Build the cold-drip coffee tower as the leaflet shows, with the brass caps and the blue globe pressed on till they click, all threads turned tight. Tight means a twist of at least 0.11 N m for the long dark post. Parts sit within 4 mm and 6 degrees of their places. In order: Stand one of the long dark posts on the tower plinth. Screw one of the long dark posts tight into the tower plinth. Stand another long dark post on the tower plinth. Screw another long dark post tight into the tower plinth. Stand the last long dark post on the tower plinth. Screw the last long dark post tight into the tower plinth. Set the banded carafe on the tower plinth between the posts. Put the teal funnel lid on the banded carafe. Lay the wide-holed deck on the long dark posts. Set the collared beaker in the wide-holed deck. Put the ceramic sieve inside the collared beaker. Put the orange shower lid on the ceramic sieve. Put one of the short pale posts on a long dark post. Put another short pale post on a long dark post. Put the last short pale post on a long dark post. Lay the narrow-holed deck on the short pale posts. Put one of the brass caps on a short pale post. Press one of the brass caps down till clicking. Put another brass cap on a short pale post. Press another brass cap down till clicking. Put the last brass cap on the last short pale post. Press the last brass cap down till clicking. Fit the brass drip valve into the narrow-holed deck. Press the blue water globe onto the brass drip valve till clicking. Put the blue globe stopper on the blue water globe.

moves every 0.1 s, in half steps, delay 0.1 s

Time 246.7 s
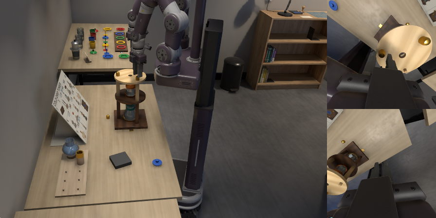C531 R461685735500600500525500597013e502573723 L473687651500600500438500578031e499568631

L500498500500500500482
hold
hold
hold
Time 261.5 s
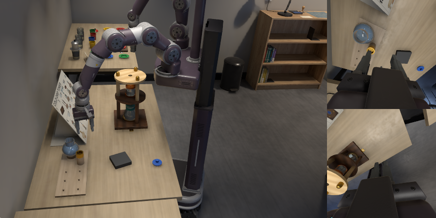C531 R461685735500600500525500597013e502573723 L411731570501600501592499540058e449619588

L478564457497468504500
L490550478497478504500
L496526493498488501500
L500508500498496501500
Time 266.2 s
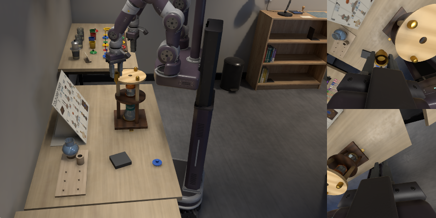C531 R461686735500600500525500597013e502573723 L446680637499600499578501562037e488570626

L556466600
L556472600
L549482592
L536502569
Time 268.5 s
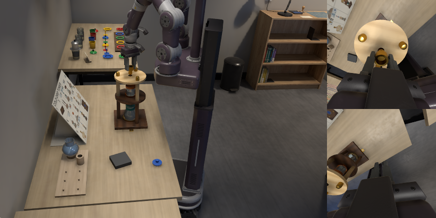C531 R461686735500600500525500597013e501573723 L462686666500600500578500562037e492571639

L502532499
L502530499
L502522499
L502510499
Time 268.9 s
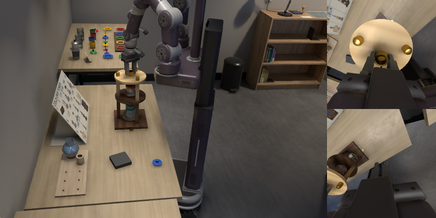C531 R461686735500600500525500597013e501573723 L462693666500600500578500562037e487574643

hold
hold
L502500499500500500515
hold
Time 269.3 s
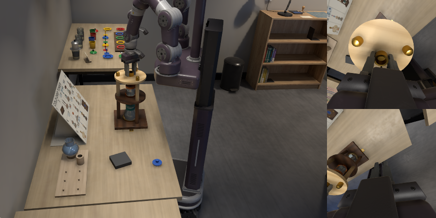C531 R461686735500600500525500597013e501573723 L462694666500600500578500562037e486575644

hold
hold
L501486497
L501466497
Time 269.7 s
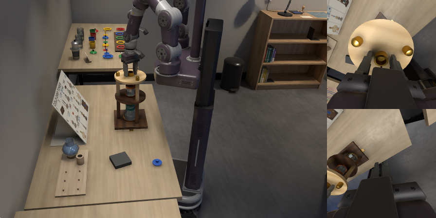C531 R461686735500600500525500597013e501573723 L462694666500600500578500562052e486575644

L496454489500498500500
L484452475
L466466452498496501500
L448490428498494501500
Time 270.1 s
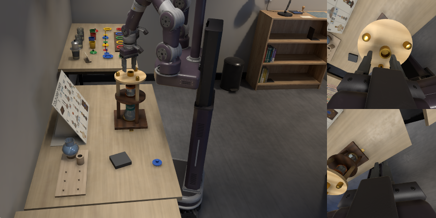C531 R461686735500600500525500597013e501573723 L459684662500600501578500563052e491571638

L439510415500494500500
L434520411500494500500
L434524411498492501520
L437528412497494502500
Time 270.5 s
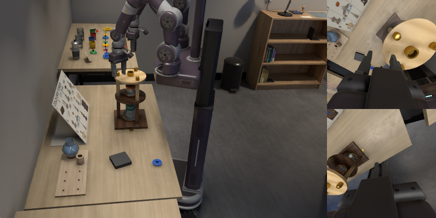C531 R461686735500600500525500597013e501573723 L445686644500600501575499567053e484572631

L438534413497494502500
L439538415498494501500
L441542414498494501500
L442544416498494501500
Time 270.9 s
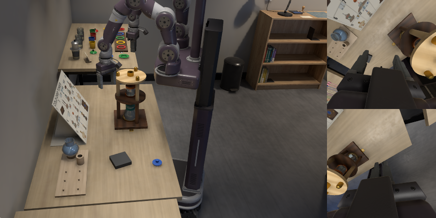C531 R461686735500600500525500597013e501573723 L431694625501600501571499570072e471578624

L441548419497494502500
L441552419497492504500
L442554420499492503500
L443556422498494501500
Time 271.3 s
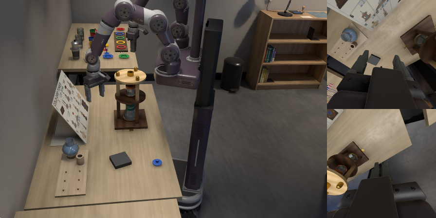C531 R461686735500600500525500597013e501573723 L418705608501600501568499574072e459589614

L445560423497494502500
L446564425497494504500
L447566426499494503500
L447566429499494503500
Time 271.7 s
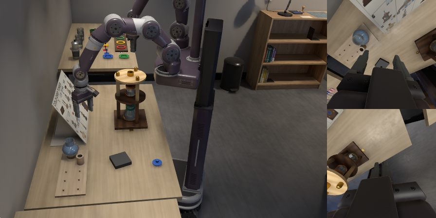C531 R461685735500600500525500597013e501573723 L406718591501600501564499577072e449604603

L448568431498494501500
L451568433497494502500
L459560443497494504500
L469544458
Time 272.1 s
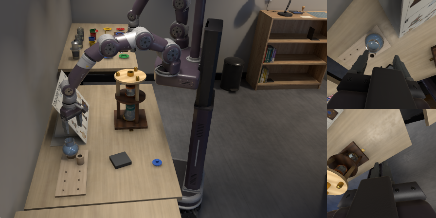C531 R461685735500600500525500597013e502573723 L395733576501600501561499579072e442625594

L484526475499498503500
L495512491498498501500
L500502500
hold
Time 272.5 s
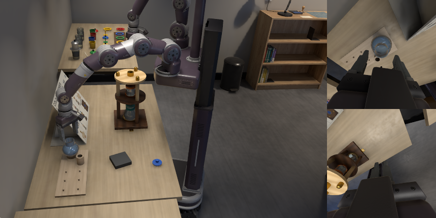C531 R461685735500600500525500597013e502573723 L391738571501600500559499580072e441636591

hold
hold
Re510510497 L500518500
L498538501
L500542500
